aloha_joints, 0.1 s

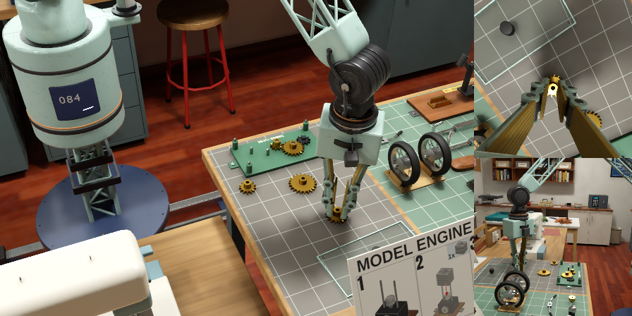R joints -31 55 82 0 44 67, 812 467 34, 0 0 -100, -59 -81 0, 16. Torso joints 165. Camera 1496 -24 907, -70 26 -67, 37 93 -1
[-0.540, 0.953, 1.431, -0.004, 0.760, 1.177, 0.09, 0.165]

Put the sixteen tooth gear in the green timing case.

[-0.543, 0.921, 1.453, -0.005, 0.769, 1.167, 0.06, 0.165]
